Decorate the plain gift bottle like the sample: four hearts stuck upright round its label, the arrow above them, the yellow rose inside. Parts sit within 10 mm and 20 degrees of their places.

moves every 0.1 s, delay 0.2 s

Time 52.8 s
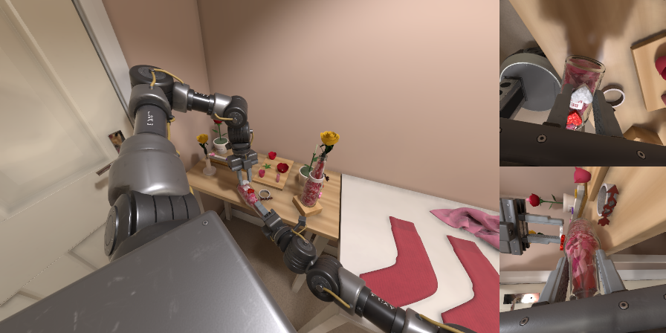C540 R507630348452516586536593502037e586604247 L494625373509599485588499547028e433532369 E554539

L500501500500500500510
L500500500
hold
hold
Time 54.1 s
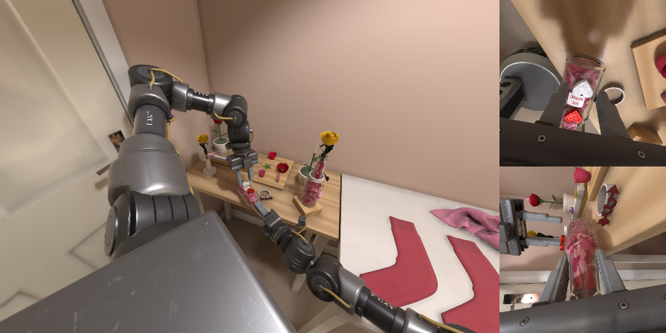C540 R507630348452516586536593502037e586604247 L494623373509598485588499547038e433532369 E554539

hold
hold
hold
hold
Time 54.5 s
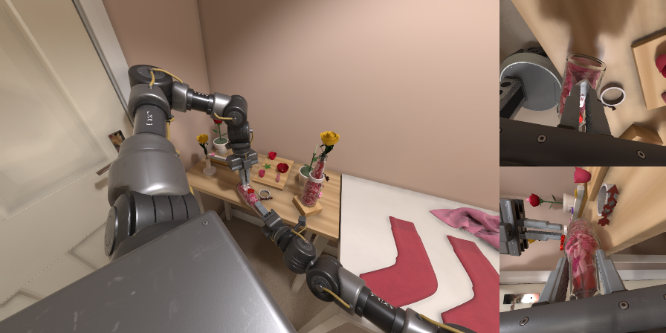C540 R507630348452516586536593502037e586604247 L494623373509598485588499547009e433532369 E554539

L500501500
L500503500
L500504499
L501503499
L501502499
L501502499
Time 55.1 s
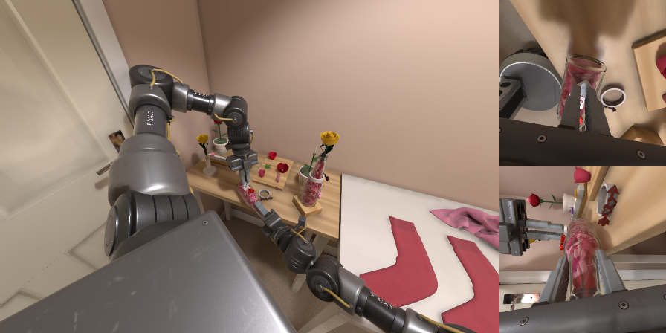C540 R507630348452516586536593502037e586604247 L494624373509598485588499547009e433532369 E554539

L501503499
hold
L500504499500500500500
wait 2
L500499500
L500495500499500500536
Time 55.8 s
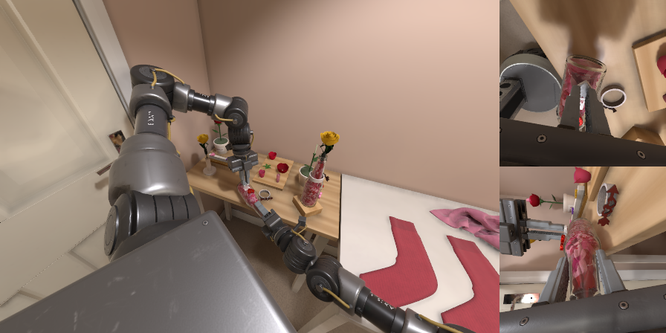C540 R507630348452516586536593502037e586604247 L494625373508599486588499547009e433532369 E554539

L500494500
L500496500
hold
hold
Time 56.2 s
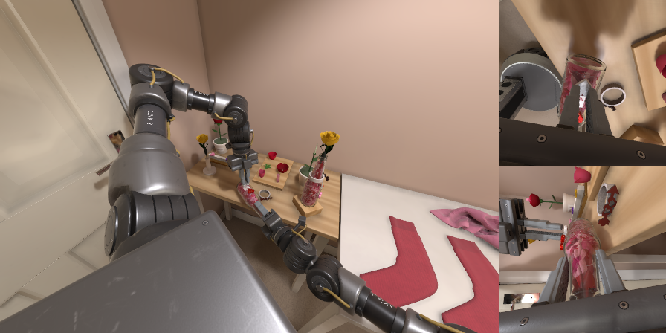C540 R507630348452516586536593502037e586604247 L494623373508599485588500547025e433532369 E554539

hold
hold
L498503499
L497507499
L497509499
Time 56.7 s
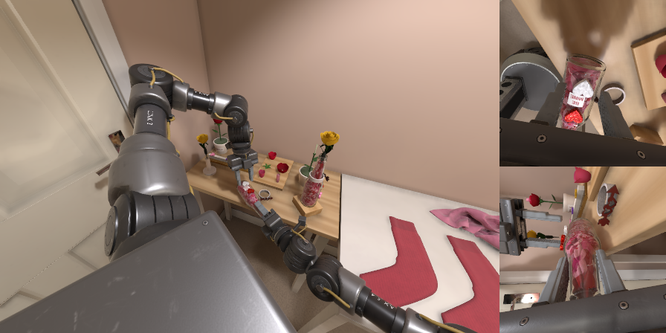C540 R507630348452516586536593502037e586604247 L494623373508599485588500547045e433532369 E554539

L499507499
hold
hold
hold
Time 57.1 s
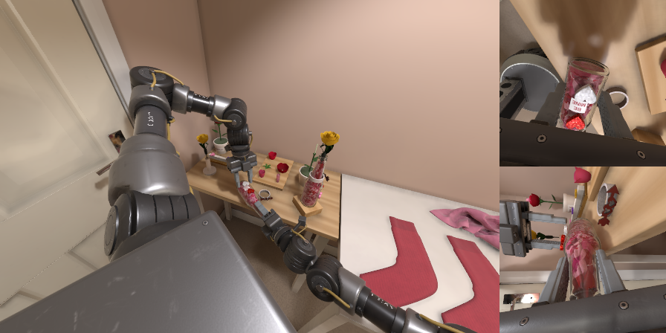C540 R507630348452516586536593502037e586604247 L493626373508598485588500547045e433533369 E554539

L500500500501500500497
hold
hold
L500500499500500500497
hold
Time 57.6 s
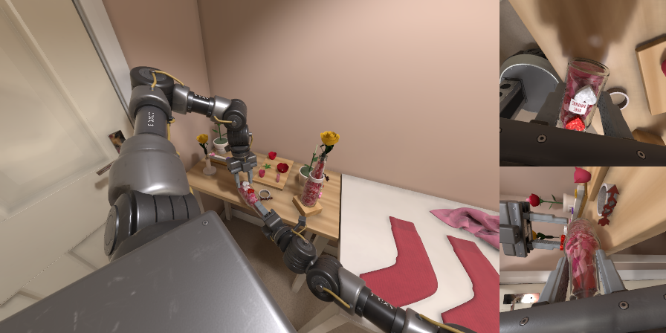C540 R507630348452516586536593502037e586604247 L493627373508599486588499547042e433533369 E554539

L500500500500500500497
hold
L500500500500500500497
hold
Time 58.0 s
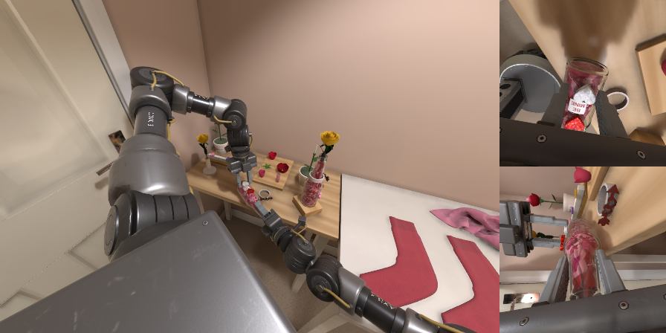C540 R507630348452516586536593502037e586604247 L493627373508599486588499547036e433533369 E554539

L500500499500500500497
hold
L500499499500500500497
hold
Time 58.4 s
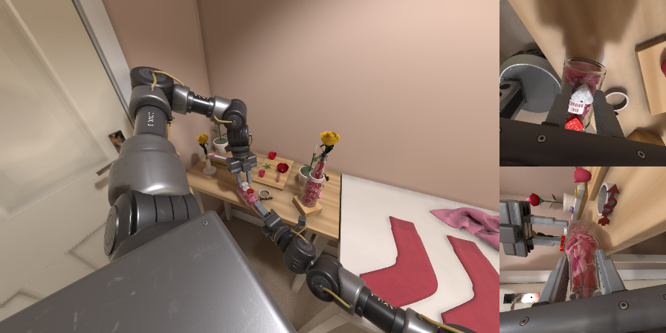C540 R507630348452516586536593502037e586604247 L493627373508599486588499547030e433533369 E554539

hold
hold
hold
L500499500500500500496
L500499500500500500509
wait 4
L499499499500500500520
hold
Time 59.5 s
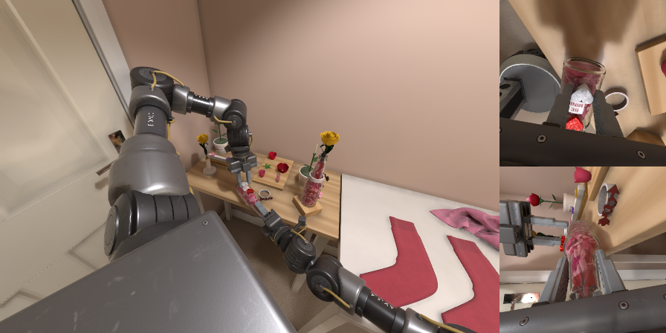C540 R507630348452516586536593502037e586604247 L493627373508599486588499547029e433533369 E554539

L500499500
hold
L500496501
L499489501
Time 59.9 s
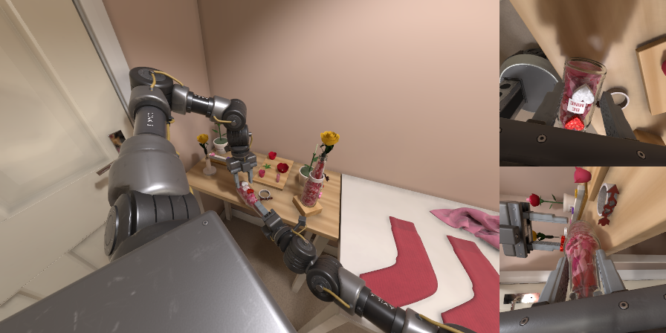C540 R507630348452516586536593502037e586604247 L493626373508599486588499547049e432533369 E554539

L497482505501507500500
L494480512502520502500
L491483522503532503500e513484500
L488489530504538503500e516483500
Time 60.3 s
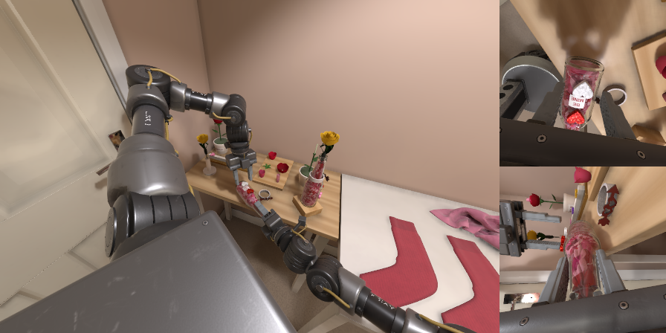C540 R507630348452516586536593502037e586604247 L492622374508599486591499542049e432532368 E554539

R500500499501500498500 L486495536503540502500e517486501
R498500499504499493500 L483498540502540502500
R497500498506498488500 L483500543501540503497
R496500498508497485500 L483502544501539503497
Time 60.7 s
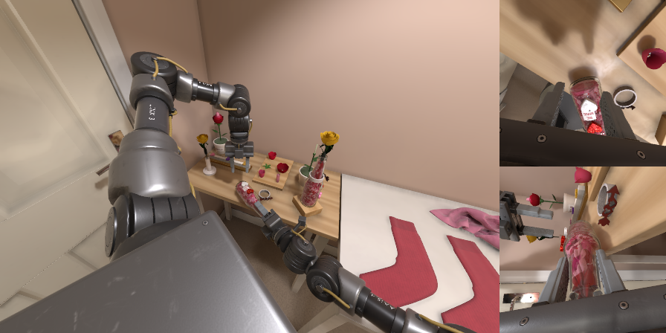C540 R507631348453516587539592504037e586604247 L487618388497599489599502487049e439525368 E554539

R495500497509496482500 L483503545500540502500
R494500497510496480500 L483503544500540502500
R494500497511496479500 L482503543499540502500
R494500497511496479500e498499503 L481503541499540502500
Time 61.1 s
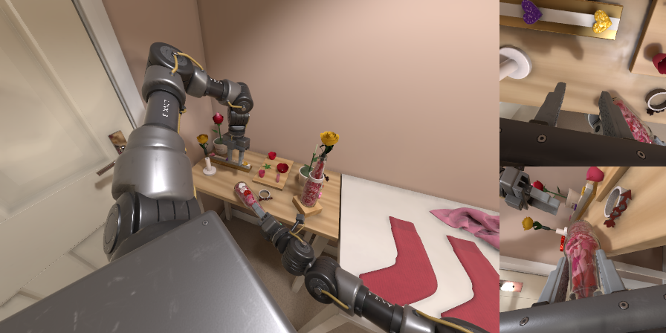C540 R505630347452516586555582515037e586602248 L481619403490599492583504444046e447522369 E554539

R495500497511496479500e498503500 L479504540498541502500
R495500497510497481500e498507497 L478504538498541502500
R495500497510497483500e498505498 L475503536498541502500
R496500497508497485500e498501501 L472503533498541503500
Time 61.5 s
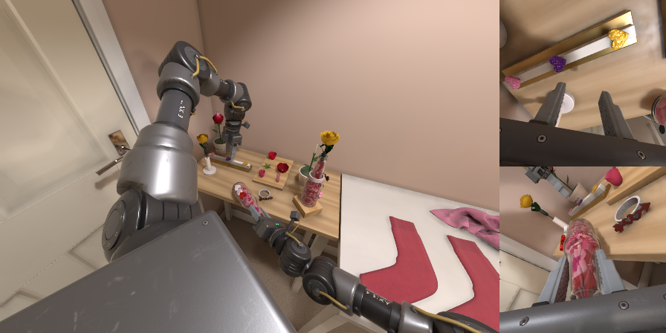C540 R503630346452516586574560530037e585600250 L473620419484599497542504410046e457521371 E554539

R497499498506498489500 L467503529497540503500
L463503526497539503500
L461503523498534502500
L463502518499525501500
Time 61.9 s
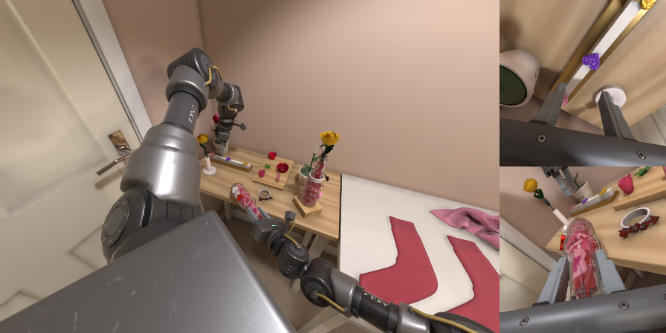C540 R502630345453516587583543537037e585601250 L462622432481598503490501401046e462524372 E554539

L472501511499516501500
L486500505
hold
hold
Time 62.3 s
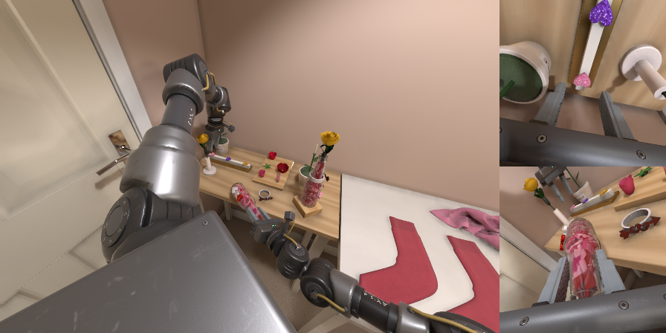C540 R502630345453516587583542537037e585600250 L449623438481598507459498409046e458526372 E554539

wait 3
L500500499
hold
L500500499
hold
hold
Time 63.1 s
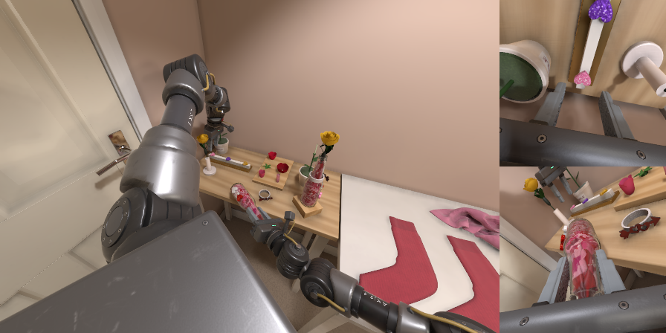C540 R502630345453516587583542537037e585600250 L449623438480598507459498409046e458526373 E554539

L498509500
L496519500
L494525501
L495524502
L496519501
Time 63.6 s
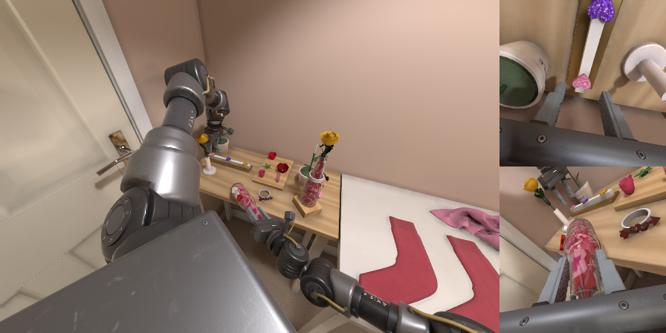C540 R502630345453516587583542537037e585600250 L448628438480598506459498409046e458530374 E554539

L497513500
L499506500
hold
hold
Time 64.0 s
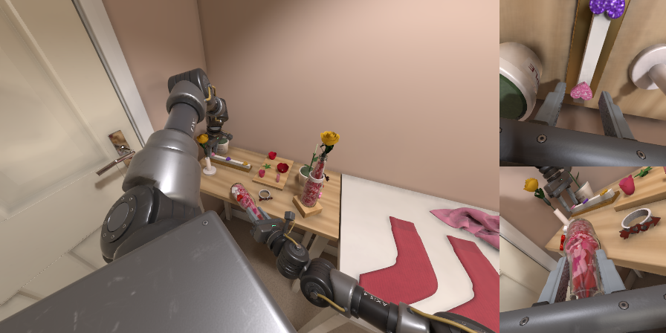C540 R502630345453516587582543537037e585600250 L446634438480598507459498409046e458534375 E554539

L500499500500500500479
hold
hold
hold
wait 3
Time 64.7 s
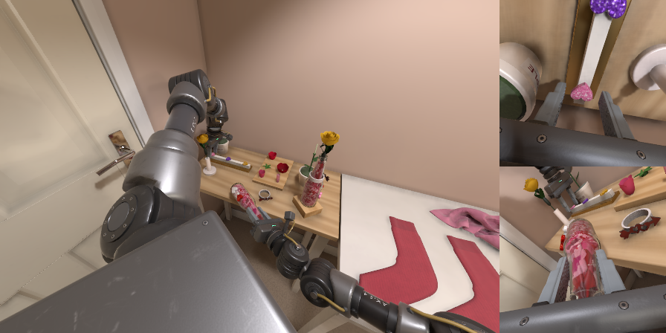C540 R502630345453516587583542537037e585600250 L446634439480598507459498409046e458535375 E554539

hold
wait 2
L506497496
L513494493
L521489490501500500500
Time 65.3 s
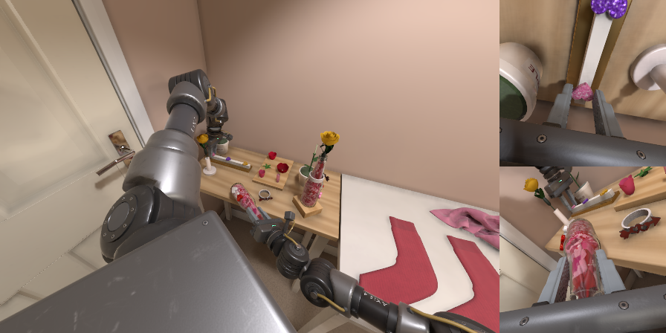C540 R502630345453516587582542537037e585600250 L446634439480598507459498409028e458535375 E554539

L526487488
L534483482501500500500e505477493
L542480477502501500500
L545479470503501500500
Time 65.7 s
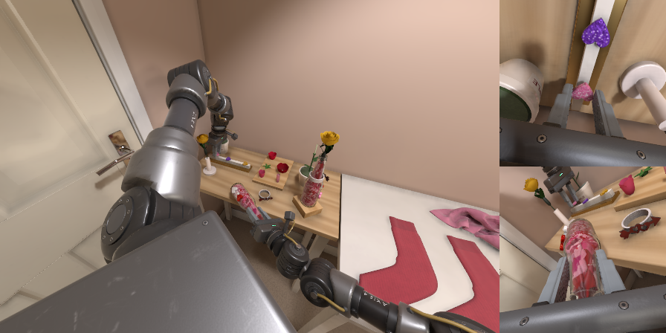C540 R502630345453516587582542537037e585600250 L455631435480598508459499409028e459529374 E554539

L545480464504500499500
L540483457504499499500
L535486453504497498500
L528490448503493497500
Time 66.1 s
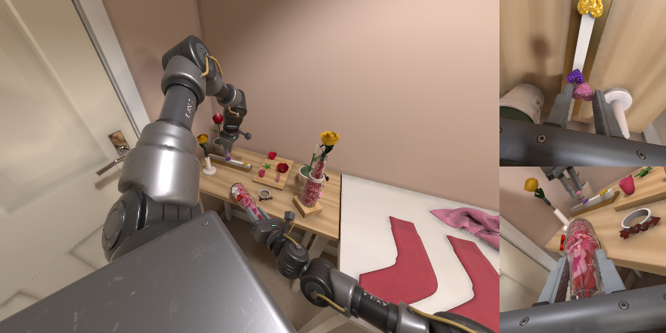C540 R502630345453516587582543537037e584600250 L472623423481597513459504409028e461518370 E554539

L522492445503488495500
L513496443503480493500
L507498443502473491500
L501500445500466489500
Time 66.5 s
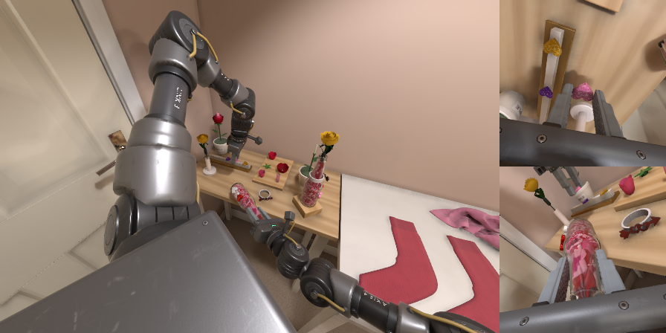C540 R502630345453516587582543537037e584600250 L482619403484597516469510405028e459509365 E554539

L498500449499462489500
R500500500 L495500455497459489500
L494499461496458490500
L494497466494456491500
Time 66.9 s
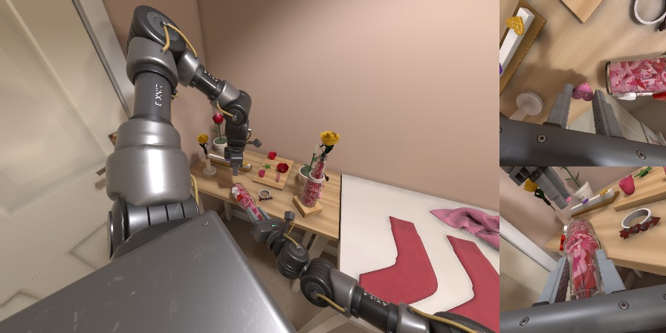C540 R502630345453516587583542537037e585600250 L483619382492599511515512402028e447507362 E554539

L496495472492456492500
L498493478490456493500
L501492484489456494500
L503492489488456496500
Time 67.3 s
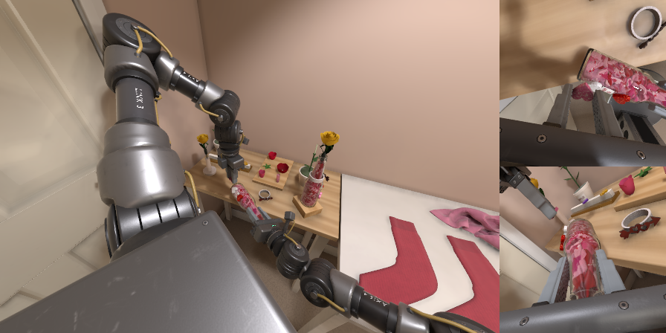C540 R502630345453516587583542537037e584601250 L481617370500600500567500426028e434510360 E554539

L506492493486456498500
L510492496485457500500
L513494498484458501500
L515497498483459502500
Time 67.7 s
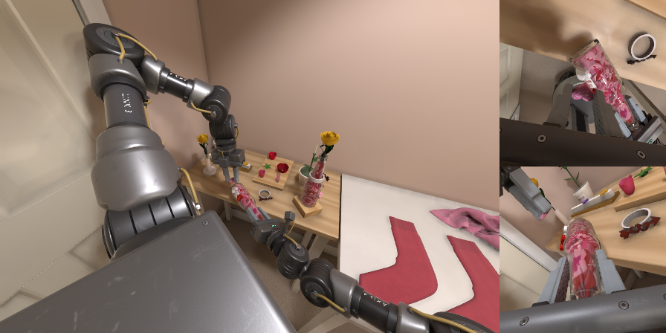C540 R502630345453516587583542537037e585601250 L483614366510598484598487484028e424514358 E554539

L516502498482460503500
L515507496483466504500
L513511495486474504500
L509508496492485502500
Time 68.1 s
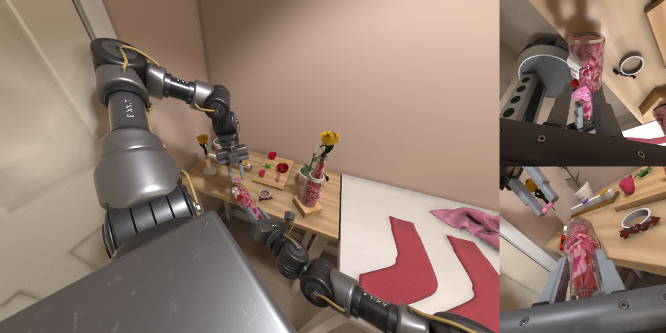C540 R502630345453516587583542537037e585601250 L488614365518594471594492532028e424519360 E554539

hold
L500500499500499500500
hold
hold
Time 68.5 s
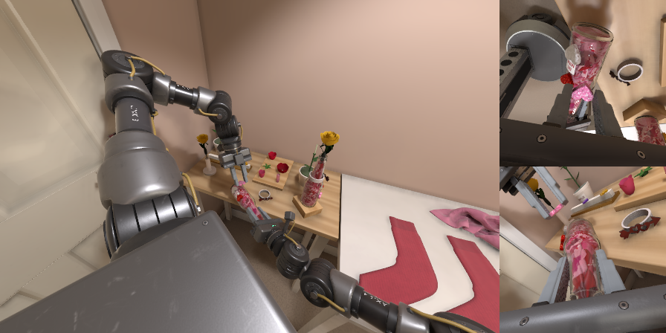C540 R502630345452516587582543537037e585601250 L491616364521591466587498550028e424524362 E554539

L500508500503500501500
L500515499505501503500
L501519498505501503500
L501516499503500502500
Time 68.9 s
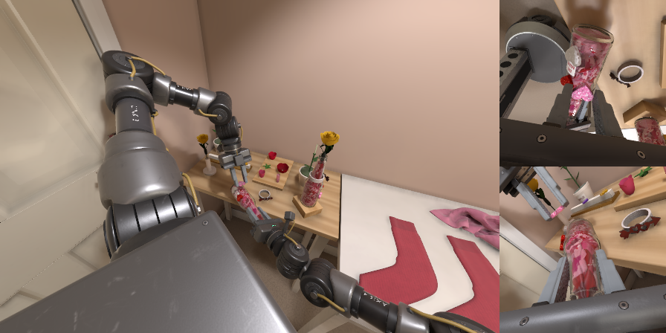C540 R502630345453516587582542537037e584601250 L491618364520592467587498550028e424525363 E554539

L501513499502500501500
L500508499
hold
L500501499500500500510
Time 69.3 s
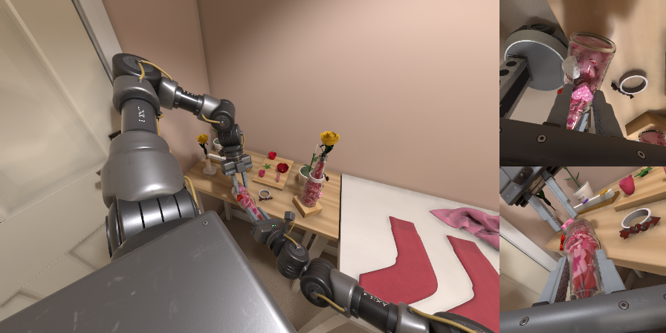C540 R502630345453516587583542537037e585601250 L491624364517594471587499549028e427526365 E554539

hold
L500500500
hold
L500499500
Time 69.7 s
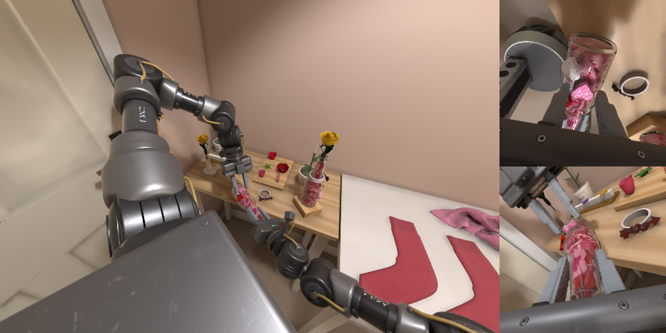C540 R502630345453516587582542537037e584601250 L491625364517594471587499549038e427527365 E554539

L500495500
L500492500
L501492499
L502496498
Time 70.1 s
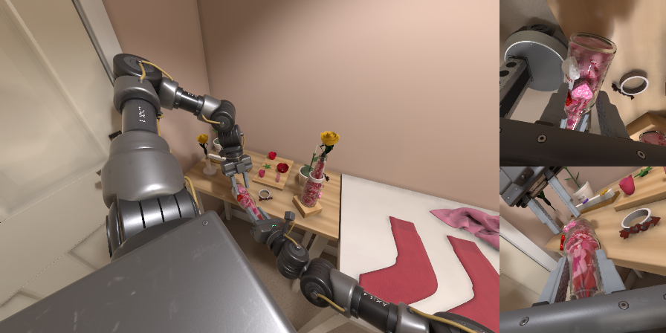C540 R502630345453516587582543537037e584601250 L491624364517594471587499549038e427526365 E554539

L502498498
hold
hold
L499500499500500500471
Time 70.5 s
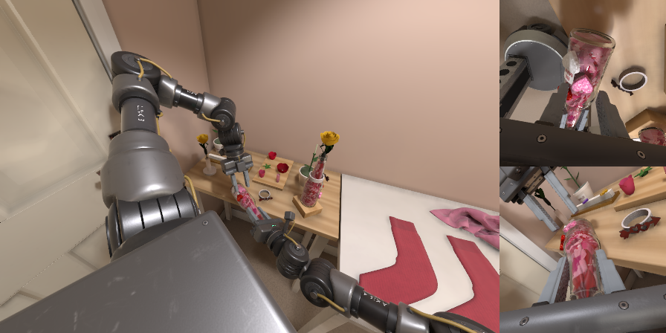C540 R502630345453516587582542537037e584600250 L491622363517594471587499549038e427525364 E554539

hold
L500500500
hold
hold
hold
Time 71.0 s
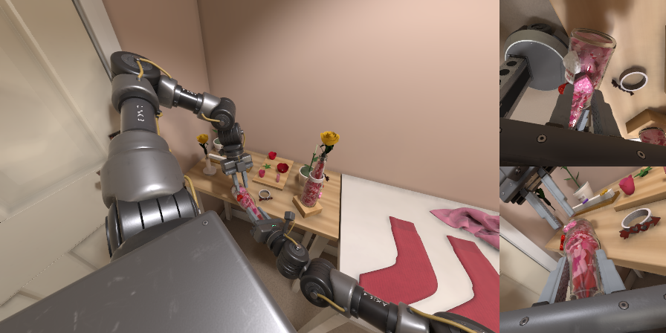C540 R502630345453516587583542537037e585600250 L491622363517594471587499549018e427525364 E554539

L500500499
L500502499
L500504499
L500504499
L501503500
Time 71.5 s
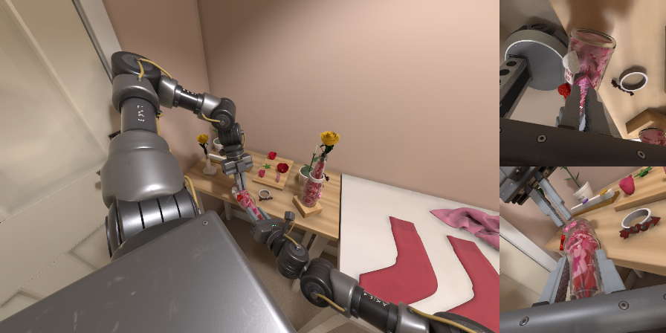C540 R502630345453516587582542537037e584600250 L491623363517594471587499549009e427525364 E554539

L501502499
hold
L500503500
hold
L500503500
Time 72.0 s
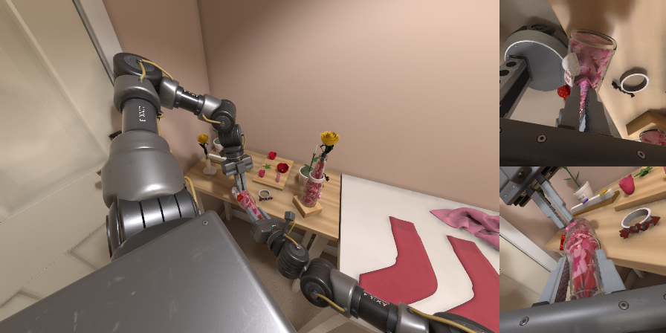C540 R502631345453516587582543537037e584601250 L491624363517594471587499549009e428526365 E554539

hold
hold
L500499500
L500495501500500500537
L500494501
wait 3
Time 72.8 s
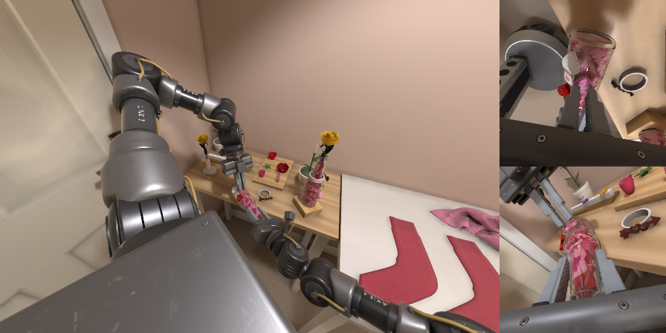C540 R502630345453516587583542537036e585600250 L491622363517594471587499549016e427525364 E554539

hold
hold
L501504501
L502507503
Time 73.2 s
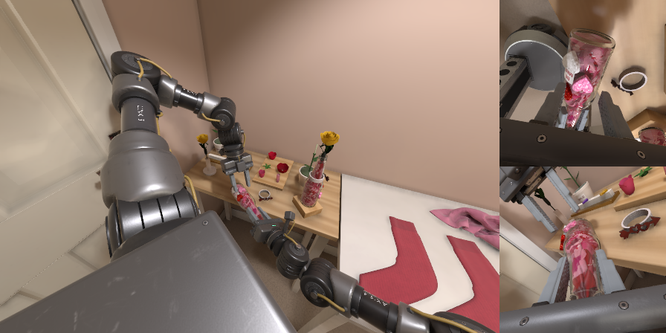C540 R502630345453516587583542537036e585600250 L491622363517594471587499549046e427525364 E554539

L502509503
L502507501
L501504499
hold
